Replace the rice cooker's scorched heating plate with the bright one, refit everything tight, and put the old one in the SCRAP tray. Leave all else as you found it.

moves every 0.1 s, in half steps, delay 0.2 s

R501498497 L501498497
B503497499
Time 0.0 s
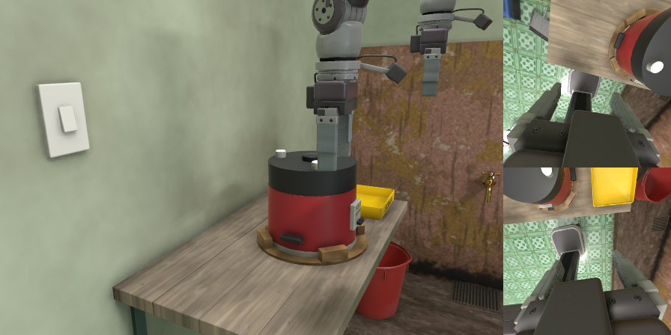C514 R595516466500600500542500591094e622404432 L533539405501600499542500591094e559425374

B510489496
B520479492
B530469488
B537462485
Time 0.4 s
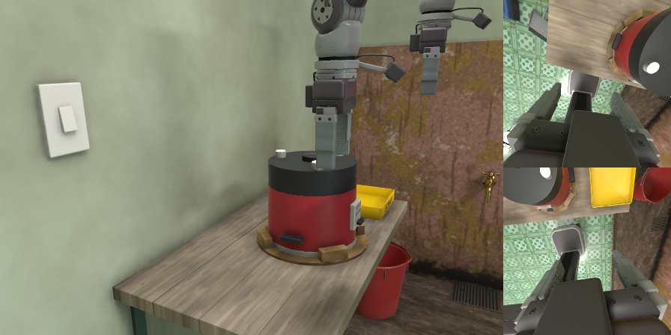C514 R595515470499600501543499590094e621404438 L532538410500600500543500590094e557425380

B541457483
B542455482
B541457483
B537462485
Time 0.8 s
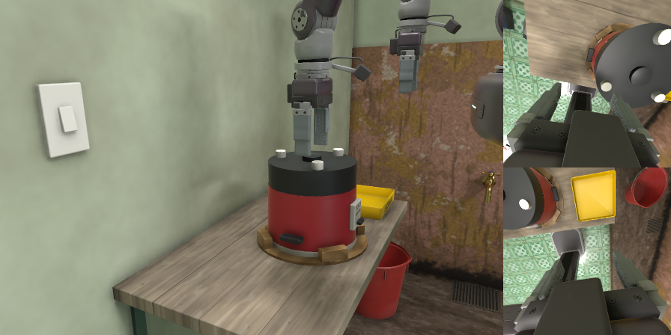C514 R592516497500600500547500588094e617404461 L526539440501600499548500588094e550425406

B530469488
B521478491
B511488495
hold
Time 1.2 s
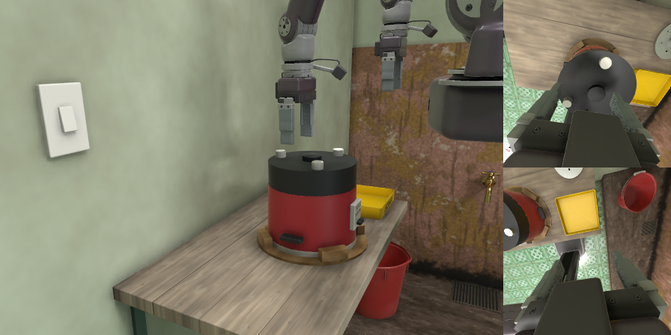C514 R591516517500600500550500586094e615404478 L522539462501600499551501586094e546425426

hold
hold
hold
hold
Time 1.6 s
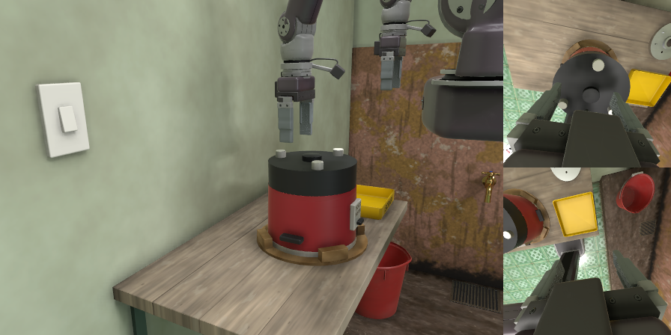C514 R591515516500600501551500586094e615404480 L523538461500600500551500586094e546425428

R499500503 L499500503
R501496497 L501496497
Re507508489 Le504504492
Re513518481 Le509510489
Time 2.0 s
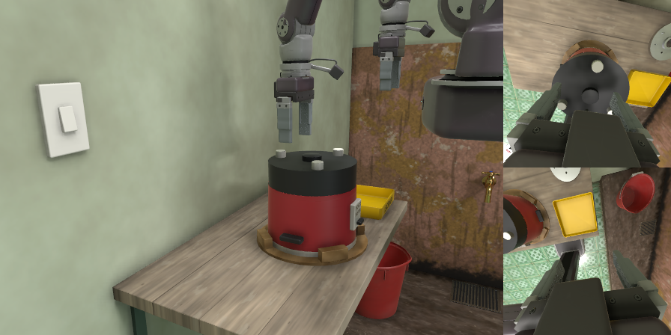C514 R591515517500600500551500586094e614404480 L522538463501600499551501586094e546425428

Re516524478 Le510514486
R500496500e515526476 Le510514484
Re515530476 Le511518484
Re515532476 Le511520484
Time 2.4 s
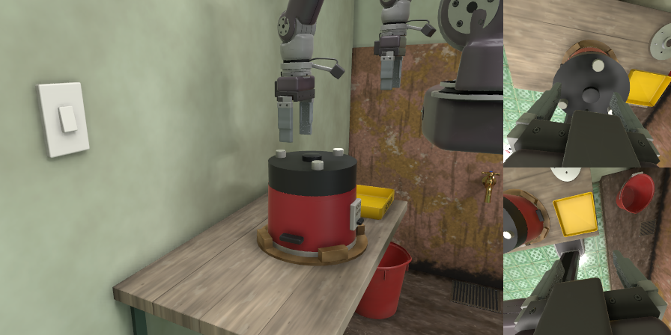C514 R591515517500600500551500586094e617408476 L523538462500600499551500586094e548427425

Re514532479 Le511520484
R501500497e513530481 Le510518486
Re510526486 Le509516489
Re507518489 L501500497e506512492
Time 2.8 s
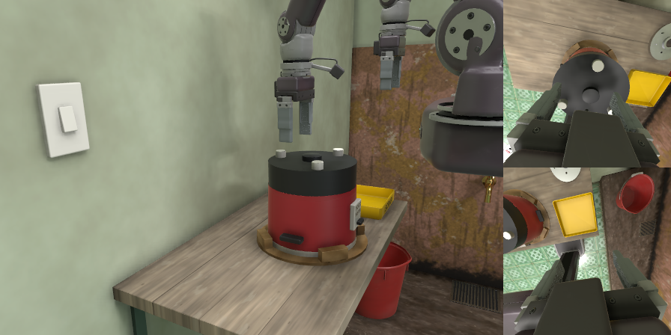C514 R591515517500600500551500586094e620415471 L523538462500600499551500586094e550431422

Le505510496
hold
hold
hold
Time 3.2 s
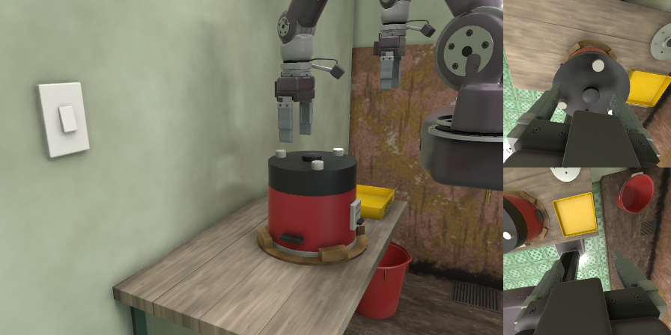C514 R591515517500600500551500586094e621418469 L523538462500600499551500586094e551433420

hold
R492496490496504508494 L508494485500500500489
R481494481490508516482 L515490468500498500471
R462492460485512524500e505494496 L523492448
R441492442479516532487e504494494 L531498433503498501485
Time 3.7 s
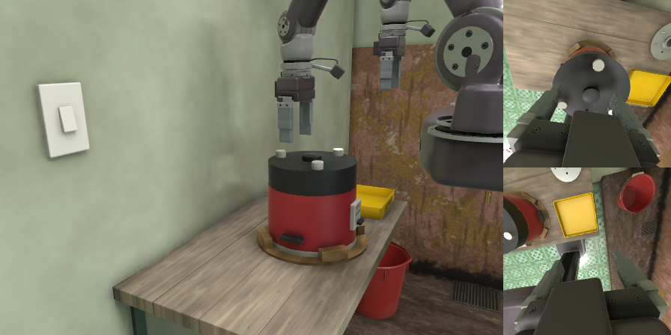C514 R590515516498600499551502586089e622418469 L523538461500600499551501586092e551433420

R423494426474518536500e503498495 L531506429
R410498418470520537486e499504498 L529514434500498500492
R403504410470520537500e493504504 L522520453
R400508409470518535487e485506511 L514522472
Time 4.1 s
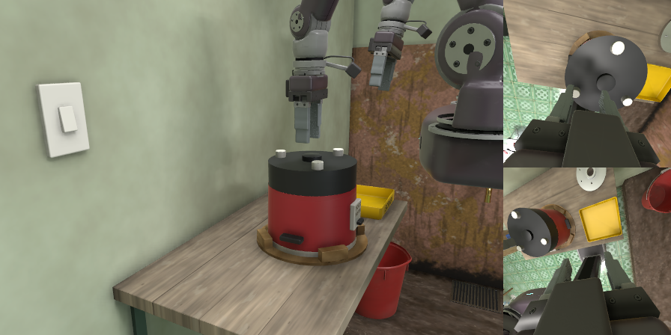C514 R576514504473595485558528576050e622417468 L529538447500600501550500587042e556427410

R401514411469518533500e471510522 L506514485
R402520412468518532487e456516527
R406528413469516527500
R410538414471514522487
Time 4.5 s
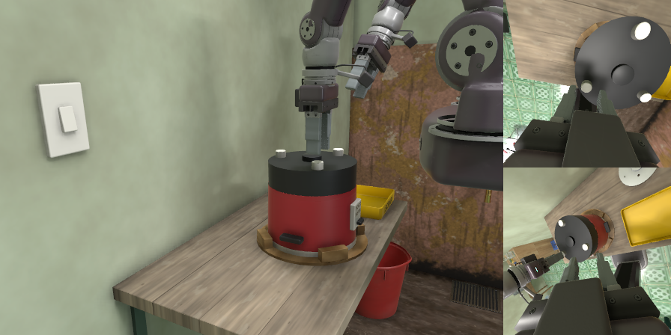C514 R555517485449581471557557559024e616419471 L532542442500600500549500587042e556428410

R419552421477514514500
R429566431482514504496
R446578446487512500500
R464582461491510499495
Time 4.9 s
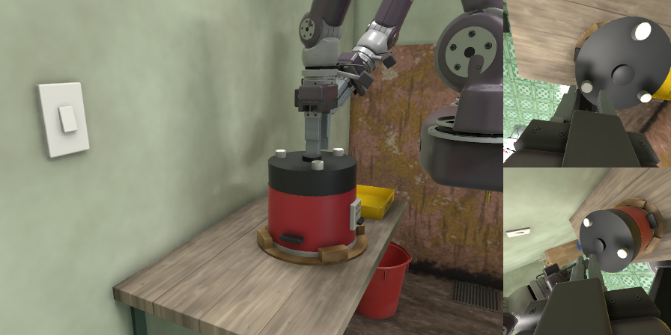C514 R536526469437568464555573542002e599428476 L531542442500600500549500587042e556428410

R483570480493506498500
R497552491496504499500
R503534497
R504524499
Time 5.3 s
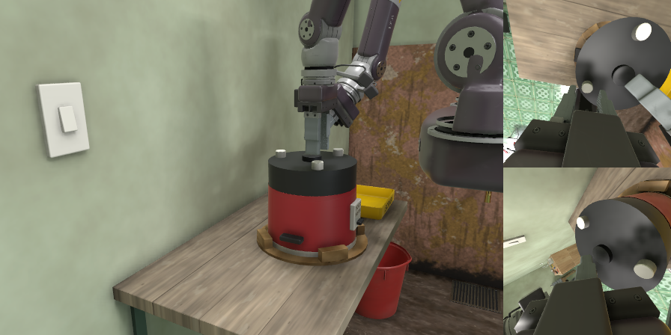C514 R528541462436567463558574534000e588437477 L531542442500600500549500587042e556428410

R502512499
hold
hold
R502512499 L498520501
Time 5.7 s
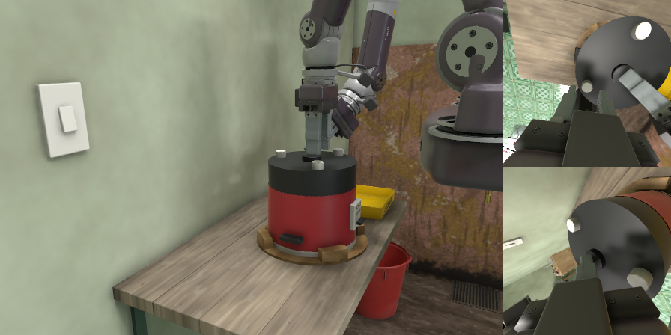C514 R528545462434566463557575533000e584441478 L532542442500600500549500587042e556428410

R502514499 L498540501
L496544501
L498534501
L500518500
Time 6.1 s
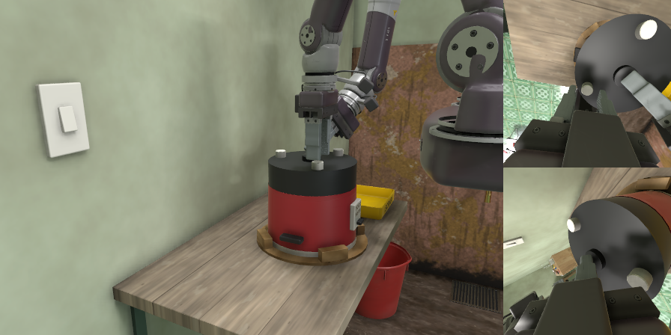C514 R529545462434565463556576533000e584441478 L531547442500600500549500587042e553431414

L500506500
hold
L498500501500500500460
L498498501500500500460
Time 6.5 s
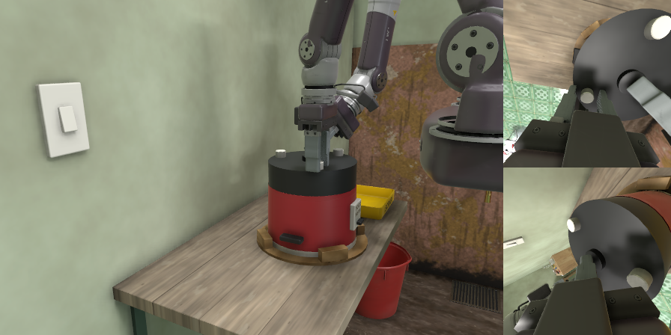C514 R529545462434565463556576533000e584441478 L531551442500600500549500587042e552432415

L500498500500500500475
hold
hold
L500494500
L500488500
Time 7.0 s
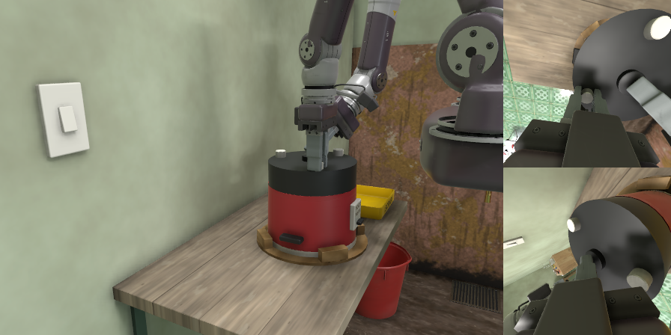C514 R528545462434565463556576533000e584441478 L531551442500600500549500587023e552432415

L500484500
L500484500
L498492501
hold
hold
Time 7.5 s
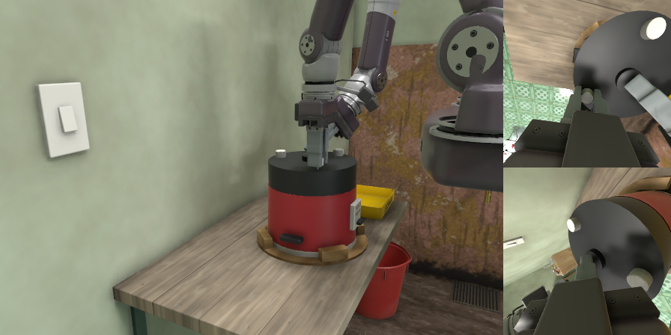C514 R528545462434565463556576533000e584441478 L531548442500600500549500587023e553431413

hold
L487490498500508500500
L468482494500516500500
L446486488500522500500
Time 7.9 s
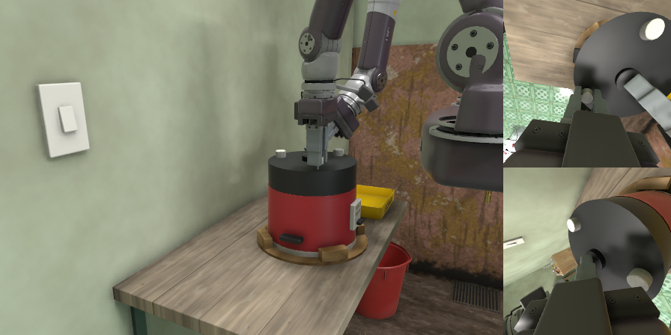C514 R528545462434565463556576533000e584441478 L530547442500600500551500586023e553431413

L423500483498524501500
L401516480498528501500
L387530478499532503500
L385546477499534503500
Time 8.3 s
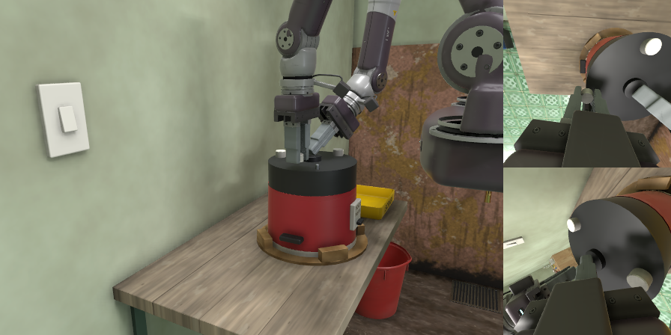C514 R528545462434565463556576533000e584441478 L515547439501600500565499576023e545433412

L393562476499532503500
L409584479501528502500
L428600486501524504500
L453614490499518504500
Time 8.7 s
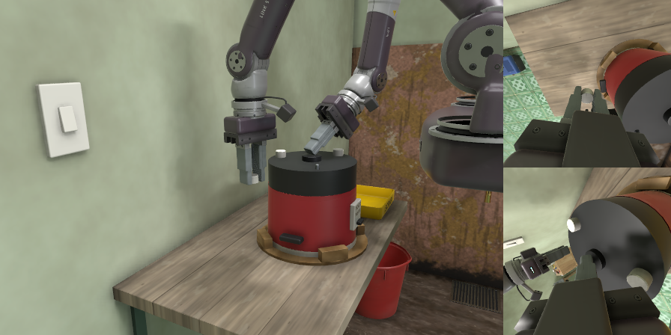C514 R528545462434565463557576533000e584441478 L493560434502600500581498559023e527446413

L473620496499512504500
L489618499501508502500
L498610501
L500586500501500502500
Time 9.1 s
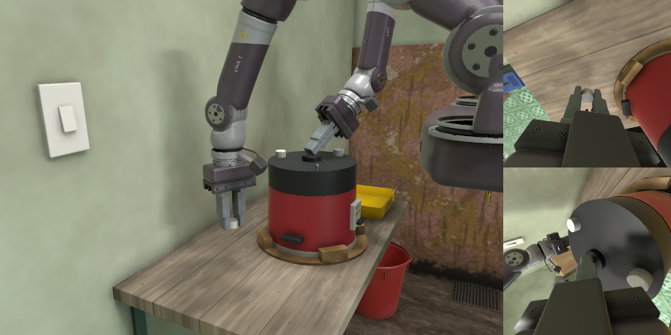C514 R528545462434565463557576533000e584441478 L486584433501600500586499550023e516466416

L502558499
L503536501
L501524502
L501512502
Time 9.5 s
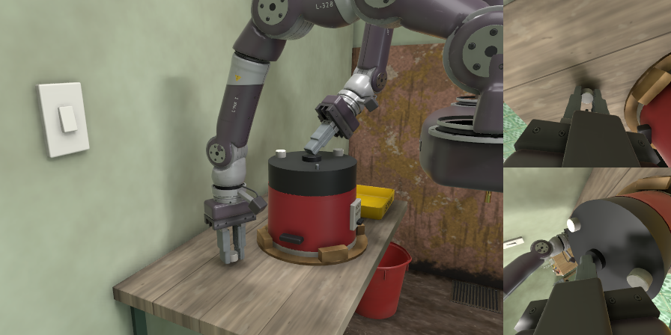C514 R528545462434565463557576533000e584441478 L486598433501600500586499550023e512478418

hold
hold
L500502500500500500519
hold
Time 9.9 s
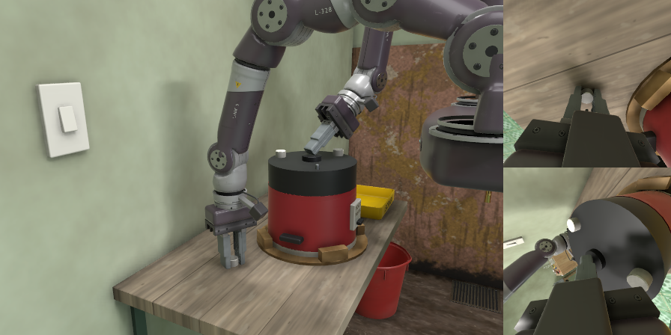C514 R528545462434565463556576533000e584441478 L486599433500600500586500550023e512479418

hold
hold
L500490500
L500470500
L501442502
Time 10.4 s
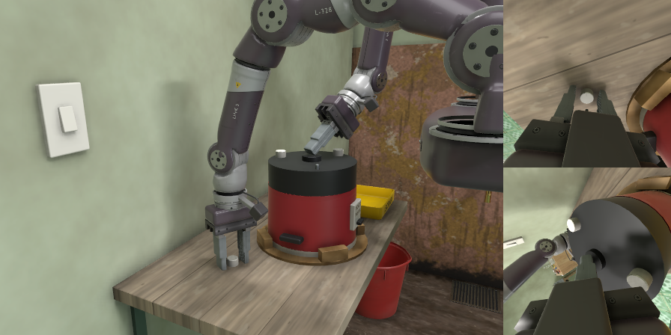C514 R528545462434565463556576533000e584441478 L487599433500600500586500550042e512479418

L504418505500502500500
L508398510500504500500
L512384517500504500500
L520380527499506498500
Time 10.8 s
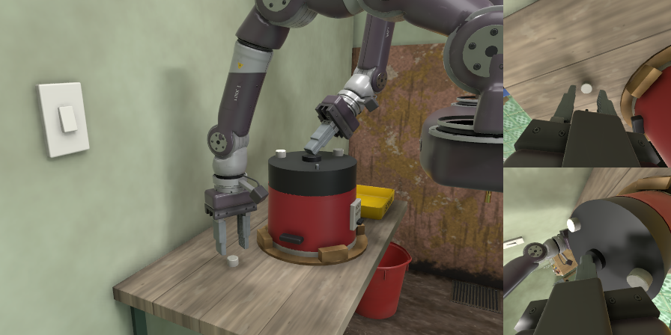C514 R528545462434565463556576533000e584441478 L487586434500600501587500550042e517465417

L528382539499508498500
L537388553499510498500
L547398565499512498500
L555414577499514498500
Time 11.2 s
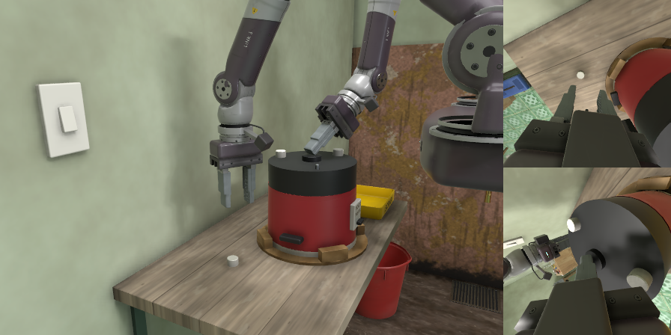C514 R528545462434565463556576533000e584441478 L492561440499600501589500545042e529447416

L562430587499514498500
L564448593499516498500
L564466591499516498500
L555484577499514498500
